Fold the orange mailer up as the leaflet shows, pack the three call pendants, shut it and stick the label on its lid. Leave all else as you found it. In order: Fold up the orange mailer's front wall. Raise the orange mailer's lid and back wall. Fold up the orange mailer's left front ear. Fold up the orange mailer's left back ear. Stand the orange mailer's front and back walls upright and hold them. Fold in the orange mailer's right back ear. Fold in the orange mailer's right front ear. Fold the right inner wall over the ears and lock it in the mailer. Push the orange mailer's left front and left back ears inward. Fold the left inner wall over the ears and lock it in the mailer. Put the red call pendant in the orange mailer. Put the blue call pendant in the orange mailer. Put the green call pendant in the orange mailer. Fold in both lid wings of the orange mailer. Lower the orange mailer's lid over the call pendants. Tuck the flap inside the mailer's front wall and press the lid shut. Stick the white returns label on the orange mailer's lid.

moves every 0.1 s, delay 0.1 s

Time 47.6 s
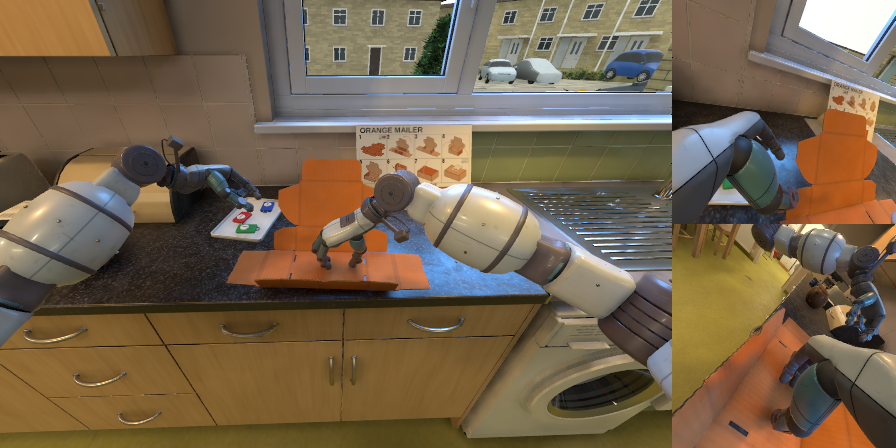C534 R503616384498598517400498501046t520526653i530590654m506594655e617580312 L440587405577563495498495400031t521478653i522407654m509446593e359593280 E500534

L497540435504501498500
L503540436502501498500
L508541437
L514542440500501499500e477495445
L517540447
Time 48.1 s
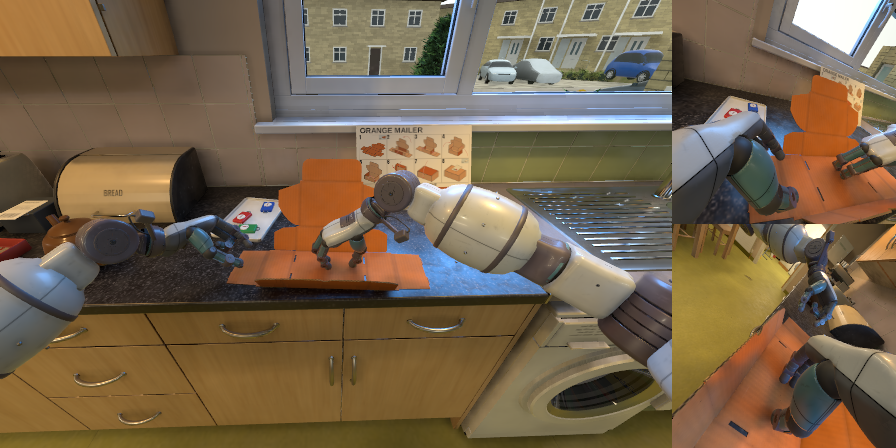C534 R503615385498598517400498502046t520526653i530590654m506594655e617580312 L443608370579562499498501400031t521478653i522407654m509446593e344596248 E500534

L514527466
hold
L501502501
hold
hold
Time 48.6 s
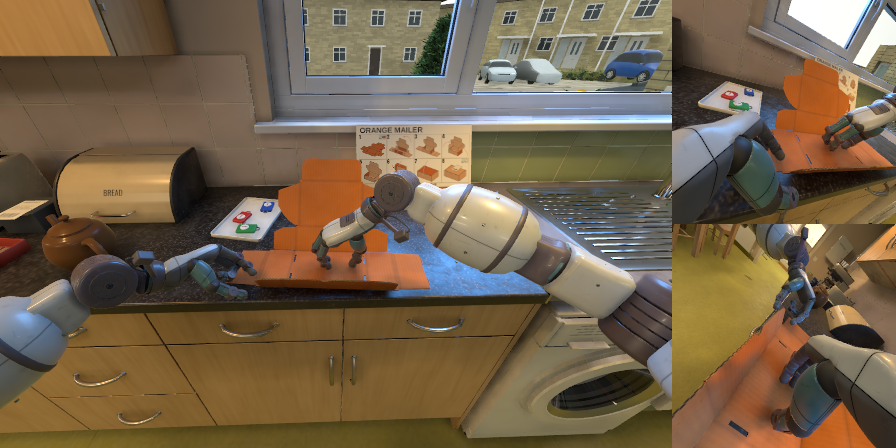C534 R503615384499598517400498502046t520526653i530590654m506594655e617579312 L445613363579562498498500400031t521478653i522407654m509446593e342595241 E500534

R501512503 Lt500497500i500503500
R501514503499501500500 L502501502t500493500i501506500
R501515504498501499500 L510502502t500490500i501509500
R501517504497500499500 L520504503t501500500i500501500
R501519504 L526505504t501494499i501507499m500500498
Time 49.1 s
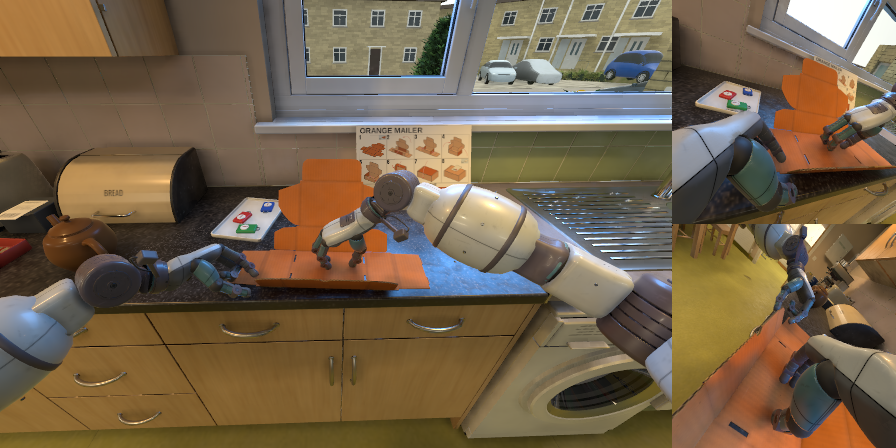C534 R503616385499599516400498502046t520525653i530589654m506594655e616580313 L449613364579562498497500400020t521470653i523414655m509446593e343597243 E500534

R501520504 L525505506t500501500i500501500m500500499
R501520504499500500500 L517500515500500501500t499497500i500503500
L509498524t499498501i500502501m500500501
L503496532500500502500t499496500
L502496532t500497499i500503499
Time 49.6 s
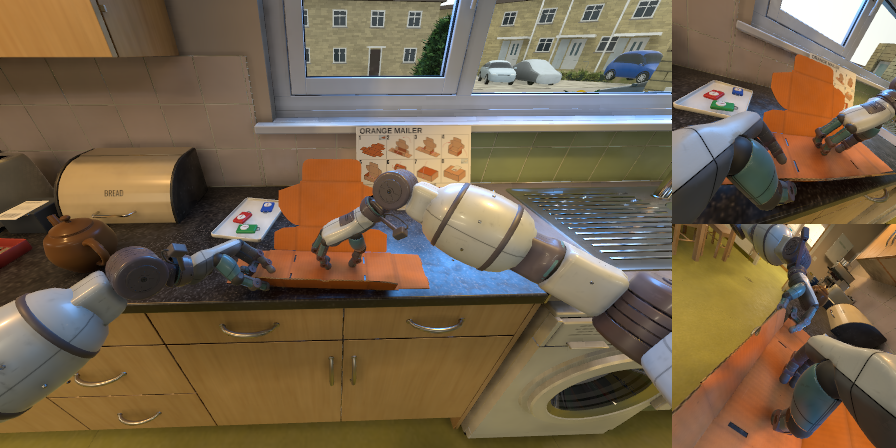C534 R503616385499599515400499502046t520525653i530589654m506594655e616580313 L456612371578563498497500400017t521469654i523417655m509446593e350604253 E500534

L504495530500499503500t502486496i502512496m500500497
L506495528500499504500t502478494i503519494m500501496
L514493522500499506500t503479494i503517494
L522492515500500507500t501488497i501508498m500500496
L527492506500500507500t499514504i497484505m500500503
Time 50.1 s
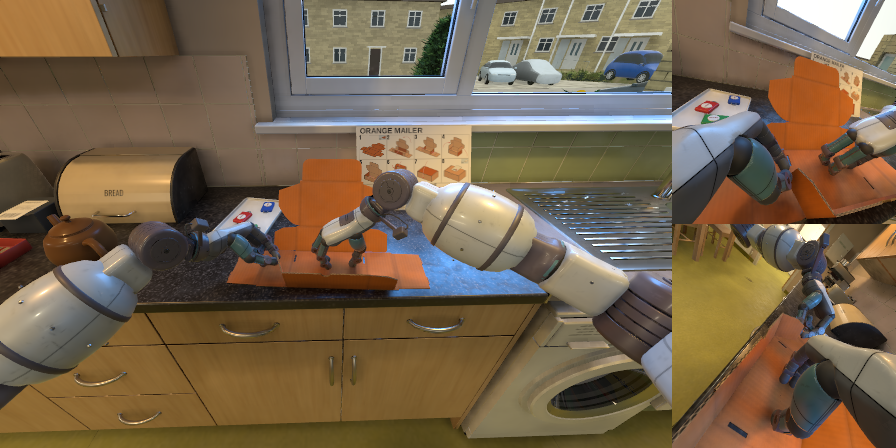C534 R503616385499599514400499502046t520525653i530589654m506594655e616580313 L462608382573568498497500400000t522451649i526435649m509447588e357605266 E500534

L528495499500500506500m500500503
L528497495500499505500t500514504m500500503e510501515
L525499494t500508502m500499502
L506499498t501506502
L485500502499500499500t501504501
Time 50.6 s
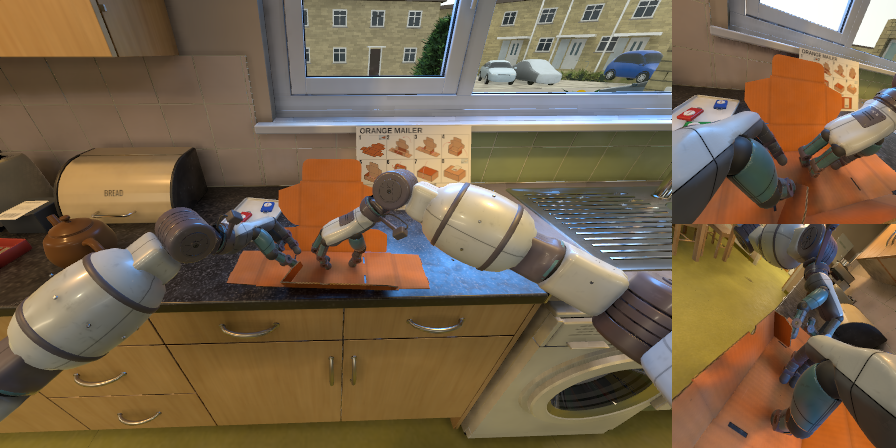C534 R503616385499599514400499502046t520525653i530590654m506594655e615580313 L472606379568573499498500400014t521467654i523419654m509446592e361606273 E500534

L472498505500500497500
L470500505500501496500
L467500504499500495500t500499500
L464501503499500495500t500497499
L462501501499500494500
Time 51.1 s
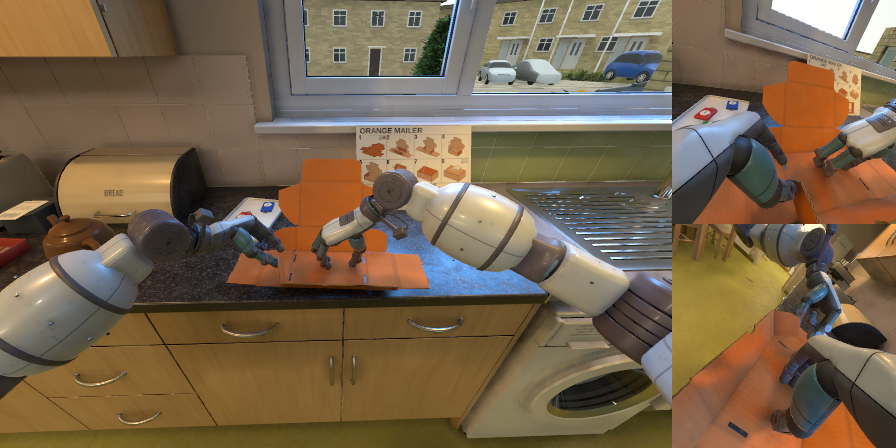C534 R503616385499599515400499502046t520525653i530589654m506594655e615580313 L456604379573568499498500400014t522467654i523419655m509446593e353601264 E500534

L464503504499500494500
L474509520499500495500
L487515539
L497520551500500498500
L498520553500500499500
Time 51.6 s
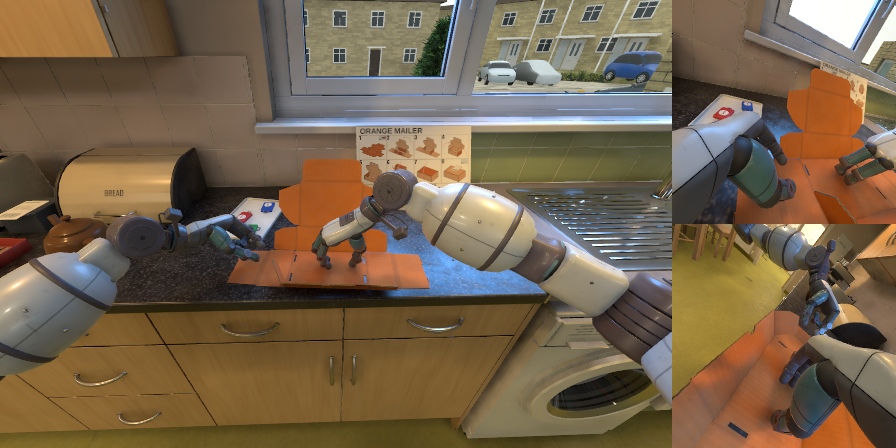C534 R503616385499599515400499502046t520525653i530589654m506594655e615580313 L446609393578563498497500400013t522466653i523419655m509446593e355603265 E500534

L497520552500500499500
L499518548500499499500
L510514532500499499500e519505522
L521509514
L527505502
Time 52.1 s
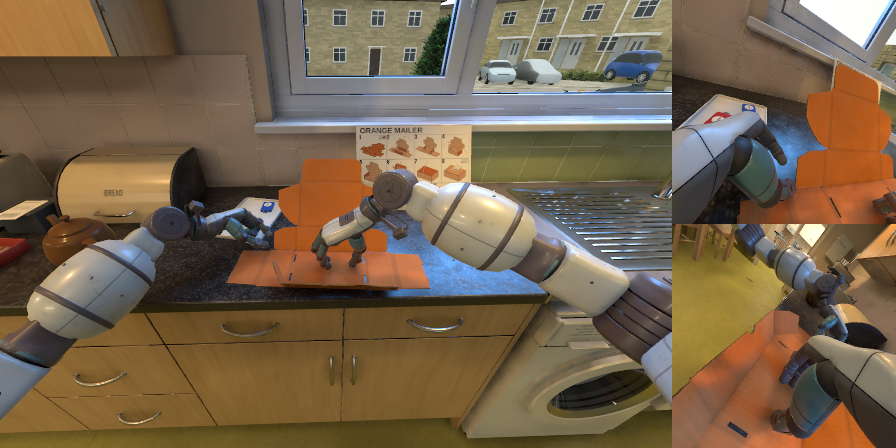C534 R503616385499599514400499502046t520525653i530589654m506594655e615580313 L449614408579561498497500400013t522466653i523418655m509446593e366607278 E500534

L526504497
L517501490500500501500
L508497481
L501494475500500502500
L500494473
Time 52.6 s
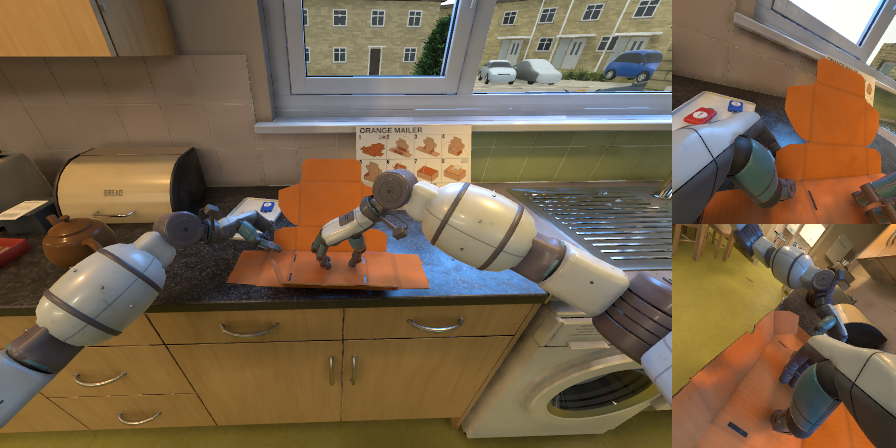C534 R503616385499599514400499502046t520525653i530589654m506594655e615580313 L457613400578563499498501400014t522466653i523417655m509446593e364608275 E500534

L502493474499500502500
L505493477499500503500i500502500
L513491483499500505500i501503500
L522490491500501507500
L529490501500501507500i501504499e509494521
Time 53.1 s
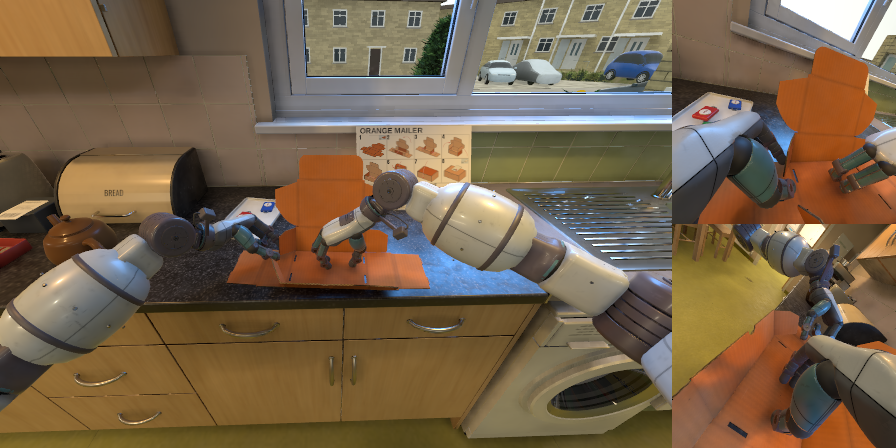C534 R503616385499599515400499502046t520525653i530589654m506594655e616580313 L463607389572569499498501400013t522466653i523418655m509446593e360605271 E500534

L530493508500501506500
L529497512499500505500i500502500
L525499513
L507499510
L486500507500500499500
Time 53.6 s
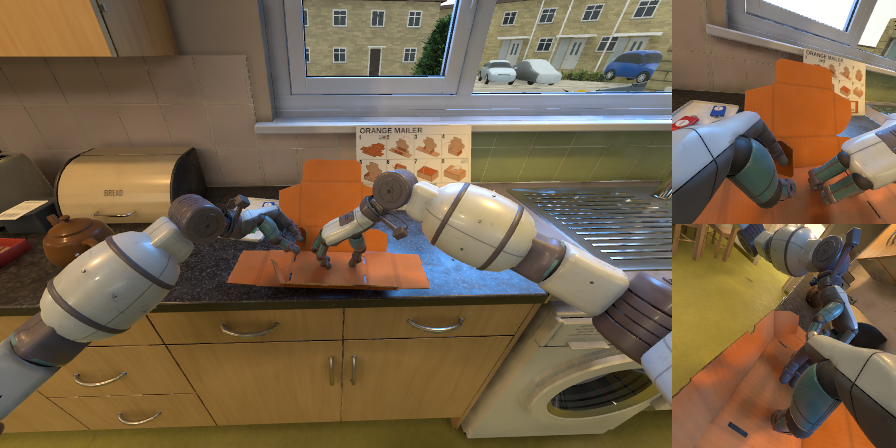C534 R503616385499599514400499502046t520525653i530590654m506594655e615580313 L473605392568573498497500400012t522466653i523421655m509446593e367605282 E500534

L471499505500500497500i500499500
L469500504500500496500i499498500
L467500505500500495500
L464501507499500495500
L462502508499500494500i500499500
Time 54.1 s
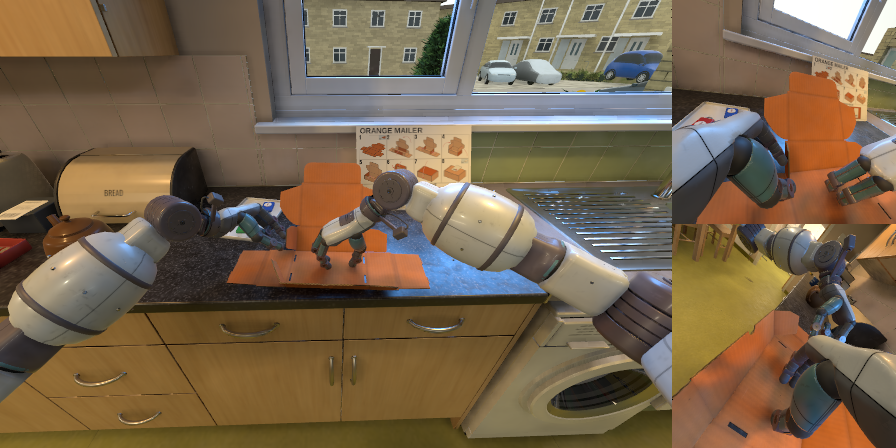C534 R503616385499599515400499502046t520525653i530589654m506594655e615580313 L455603394573568498498500400013t522466653i523419655m509446593e360602274 E500534

L464503505499500494500
L477509492500500493500
L492515478499500493500
L502520468499501492500e486506464
L503518469499500493500
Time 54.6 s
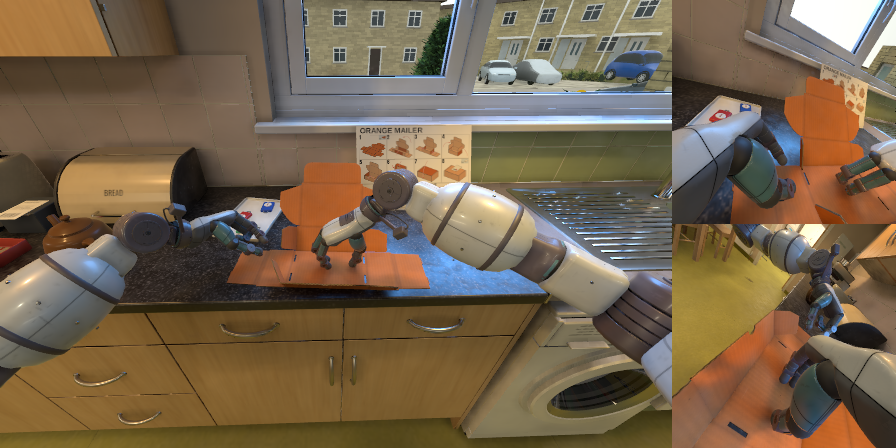C534 R503616385499599515400499502046t520525653i530589654m506594655e615580313 L448607384581559498498500400013t522466653i523419655m509446593e353603262 E500534

L502514480500500495500
hold
hold
hold
hold
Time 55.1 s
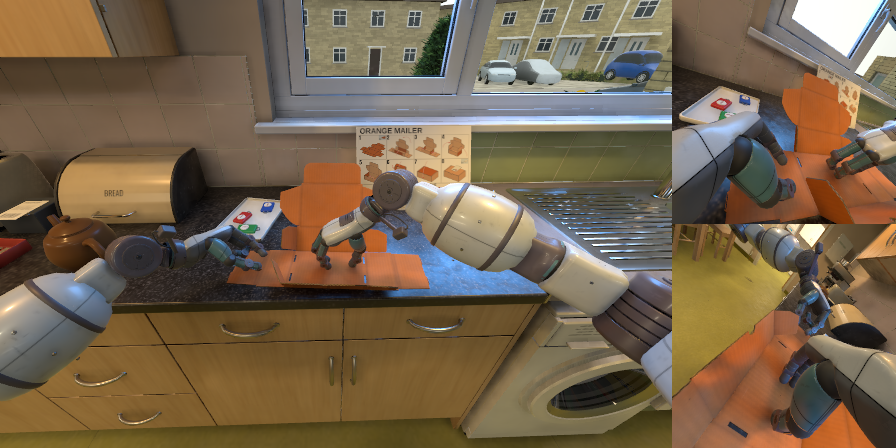C534 R503616385499599515400499502046t520525653i530589654m506594655e615580313 L449609380583556499498501400013t522466653i523419655m509446593e351604255 E500534

hold
L501503504
L501504504
hold
L500503503499500500500
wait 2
Lt500502501i500495500m500500501
